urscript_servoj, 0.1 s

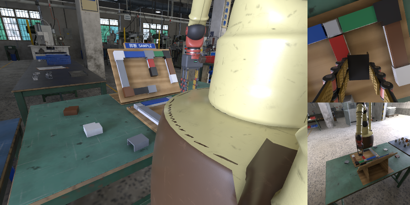R joints 49 14 41 95 0 29 -19, 359 -385 88, 0 -1 -100, -51 -86 0, 41. Torso joints 287. Base. Camera 9 291 307, 61 -71 -36, -75 -66 2
servoj([0.8637, 0.2482, 0.7215, 1.6595, -0.0039, 0.5045, -0.3274])
rq_move(175)
set_torso([0.287])
set_base([0.000, 0.000, 0.0000])

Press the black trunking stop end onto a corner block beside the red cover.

servoj([0.8339, 0.2081, 0.7523, 1.7202, -0.0025, 0.4543, -0.5081])
rq_move(193)
set_base([0.000, 0.000, 0.0002])
